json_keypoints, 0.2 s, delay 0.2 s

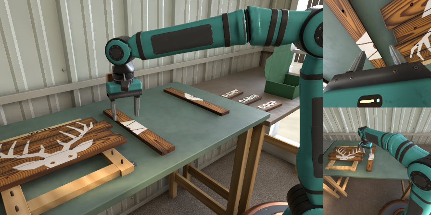R 592 404 925, 0 0 -100, 26 97 0, 68. Camera -56 783 1277, 70 -59 -40, -64 -77 1
{"arm": {"points": [591.8, 403.7, 1044.7, 580.2, 361.2, 924.7, 603.0, 446.5, 924.8]}}

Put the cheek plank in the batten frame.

{"arm": {"points": [599.4, 367.2, 1019.9, 598.8, 323.2, 899.9, 600.3, 411.5, 900.0]}}
